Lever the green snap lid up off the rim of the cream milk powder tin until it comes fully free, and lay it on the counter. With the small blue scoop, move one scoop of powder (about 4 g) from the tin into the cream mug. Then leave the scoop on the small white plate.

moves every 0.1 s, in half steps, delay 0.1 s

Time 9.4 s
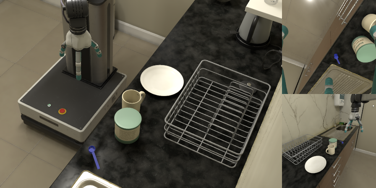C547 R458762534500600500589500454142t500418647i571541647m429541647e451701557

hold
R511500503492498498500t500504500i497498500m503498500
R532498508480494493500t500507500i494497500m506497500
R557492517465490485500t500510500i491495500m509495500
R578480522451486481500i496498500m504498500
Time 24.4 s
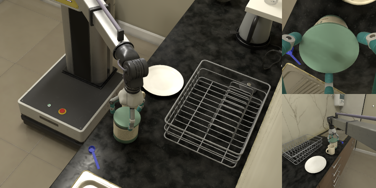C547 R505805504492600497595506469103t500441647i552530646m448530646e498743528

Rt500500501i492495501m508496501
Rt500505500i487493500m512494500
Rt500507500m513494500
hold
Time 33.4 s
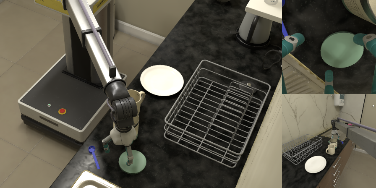C547 R498819474500600500599500484089t500446647i544526647m455526647e489758497

R440500514500564500500t500506500i490494500m510494500
R437500514499564498500t500507500i490494500m510494500
R437500514499566498500t500508500i495497500m509495500
R438500515500566500500t500509500i496498500m505497500
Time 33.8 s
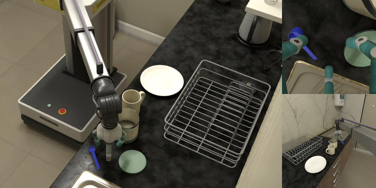C547 R486819476500600500582499442067t500453647i534519647m466519647e477758500

R440500514500564500500t500510500i496498500m504498500
R444500514500560500500t500503499i496498499m504498499
R449500511500554500500t500512496i482490494m517490494
R460500510500542500500t500503500i499499500m501500500
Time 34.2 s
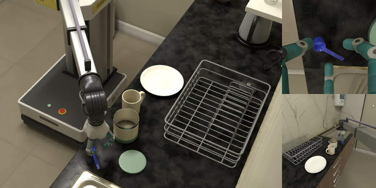C547 R474819479500600500551500414051t500462646i528516645m473516646e467758503

R470500507500530500500t500505499i496498499m504498499
R484500504500516500500t500499502i508504503m492505503
hold
hold
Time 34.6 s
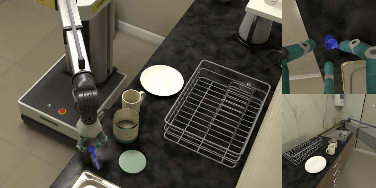C547 R470819480500600500538500408049t500466646i528516646m472516646e463758504

hold
R500506500
R500518500e500518500
R500534500e500534500
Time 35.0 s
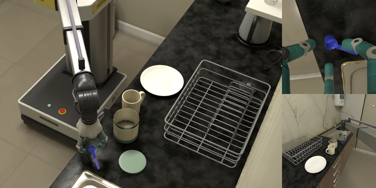C547 R470821480500600500539500408052t500466647i530517647m470517647e464759504

R500542500e500542500
R500538500e500538500
R498522501e500524500
hold
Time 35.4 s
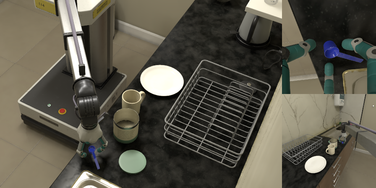C547 R470827480500600500539500408052t500466647i530517647m470517647e464765504

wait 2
R500500500
hold
Rt500503500i497499500m503498500
Rt500506500i494497500m506497500
Rt500509500i492496500m508495500
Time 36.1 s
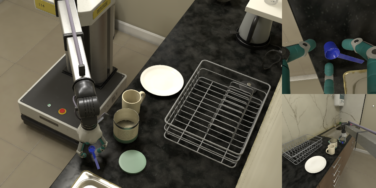C547 R470828480500600500539500408050t500467647i529516647m471517647e463766504

Rt500511500i490495500m510494500
Rt500511500i490494500m510494500
Rt500512500i489494500m510494500
Rt500504499i495497498m505497498
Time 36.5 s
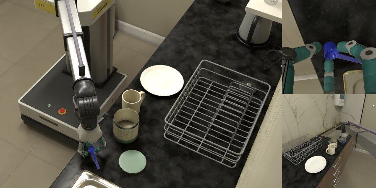C547 R470828480500600500539500408025t500480647i518511647m482510647e463766504

Rt500505497i493496496m508495496
Rt500505497
Rm507497497
hold
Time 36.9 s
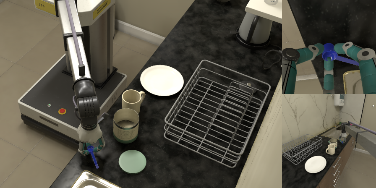C547 R470828480500600500539500408021t500482646i516509646m484509646e463766504

hold
R500498500
R500492500e502492499
R500482500e502484499
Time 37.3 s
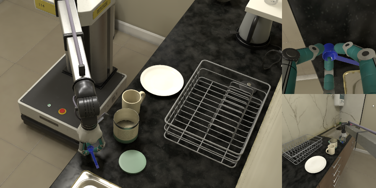C547 R470827480500600500539500408020t500482646i516510646m484509646e463766504

R500480500e502480499
hold
hold
hold
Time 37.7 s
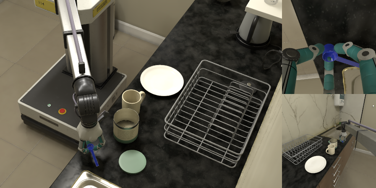C547 R470825480500600500539500408020t500482646i516509646m484509646e464763504

hold
R504500498500518500500
R507500496500538500500
R512500496500560500500
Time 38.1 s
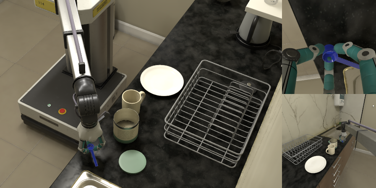C547 R471825480500600500532500405020t500482646i516509646m484509646e464763504

R515500494500572500500
R517500493500580500500
R516500491500582500500
R516500491499582498500
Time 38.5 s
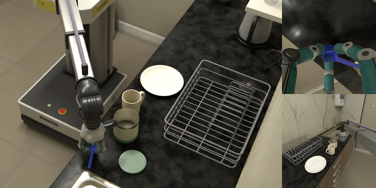C547 R474825478500600500476500403020t500482646i516509646m484509646e467763502

R517500493499582498500
R517500493500582500500
R517500493500582500500
R516500491500582500500
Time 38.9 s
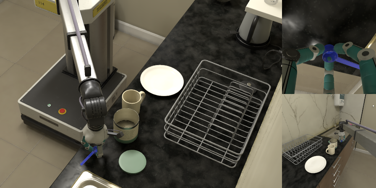C547 R477825477500600500433500426020t500482646i516509646m484509646e469763501

R515500494499584498500
R515500494499584498500
R515500494500582500500
R514500492500576500500
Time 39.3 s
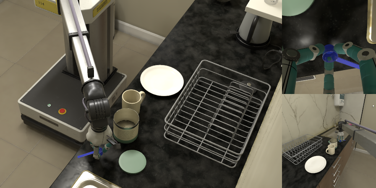C547 R480825476500600500403500475020t500482646i516509646m484509646e472763500

R514500492500568500500
R511500494500554500500
R507500496500538500500
R504500498498522501500
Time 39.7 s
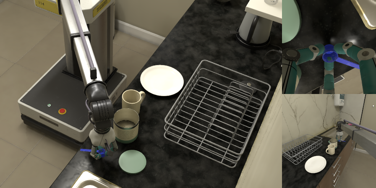C547 R483825474500600500402500520020t500482646i516509646m484509646e475763498

hold
hold
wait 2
R500506500e499508498
R500516500e499516498
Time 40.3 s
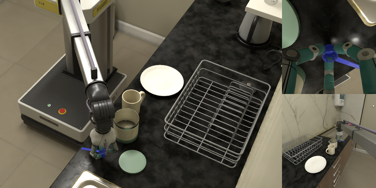C547 R483825474500600499403500524020t500482646i516509646m484509646e475763498

R500520500e499520498
Re499514498
hold
hold
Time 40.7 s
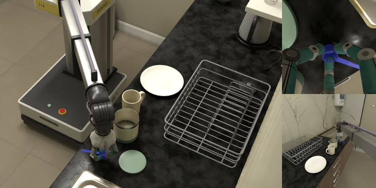C547 R483828474500600500403500524020t500482646i516509646m484509646e475766498

R500500500
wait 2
Rt500502499i497499499m503498499
Rt500499500i499500500m501500500
Ri501500500m499500500
Rt500499500i501500500m499501500
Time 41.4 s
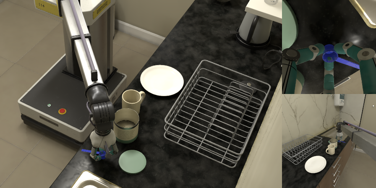C547 R483828474500600500403500524021t500482646i517510646m484509647e475766498

Rt500499500i501501500
Rt500499500i501501500m499501500
Rt500495500i504503500m496503500
Rt500492500i507504500m493504500
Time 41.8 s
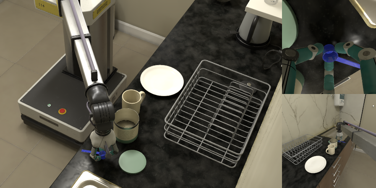C547 R483828474500600500403500524024t500480646i518510646m483510647e475766498

Rt500489500i510506500m490506500
Rt500491500m491505500
Rt500494500
hold
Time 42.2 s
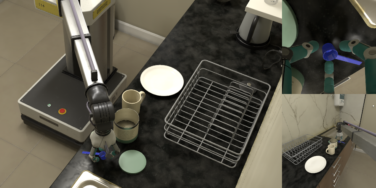C547 R483828474500600500403500524046t500469647i527516646m473516647e475766498

hold
hold
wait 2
R498496501
R498484501e497484499
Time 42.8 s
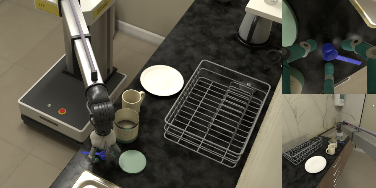C547 R483828474500600500403500524050t500467647i529517646m471517647e475766498

R500468500e499468498
R500460500e499460498
R501466502e499466498
R500482500
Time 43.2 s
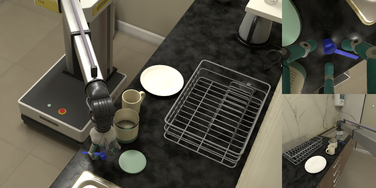C547 R483821474500600500403500524050t500467647i529517646m471517647e475759498

hold
hold
hold
hold
R493500504498500488500t500502500i499499500m502498500
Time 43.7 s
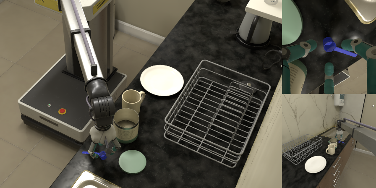C547 R483820474500600499403500524050t500467647i529517646m471517647e475759498

R487498505496500475500t500505500i495497500m505497500
R474490507491500462500t500509500i492496500m508495500
R472482506488500452500t500511500i490495500m510495500
R468470508487500446500t500503500i498499500m502499499
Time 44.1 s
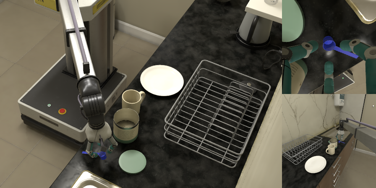C547 R481820475514599497404514523041t500472647i525515647m475514647e466759501

R468458508487500443500t500508497i489493496m512493495
R466446509487500441500t500501500i499499500m502499500
R465432507486500440500t500504501i497498501m503498501
R464418508485500438500t500501500i498499500m502499500
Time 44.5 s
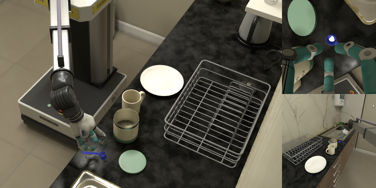C547 R475810476554583487419556520022t500480646i517510645m484509645e435759510

R465408507485500438500t500515493i481489490m518490490
R468404508486500440500t500501500i499499500m501500500
R473408508487500446500t500507498i491495496m508495496
R480422504491498457500t500493504i509505505m491505505
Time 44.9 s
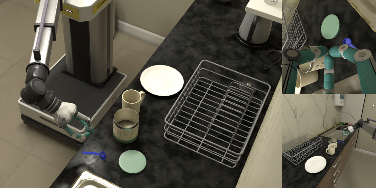C547 R470794477580557480445582514002t500489643i507504642m493504641e420759514

R486442503492498468500t500495502
R494466501495500482500
R499486503
hold
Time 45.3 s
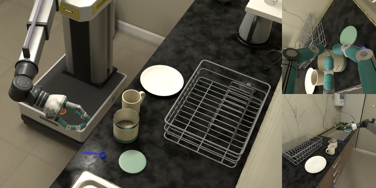C547 R467781478591536478465593508019t500482646i515509646m485509646e411759517

hold
hold
R500506500e499508498
R500518500e499518498
R500534500e499534498
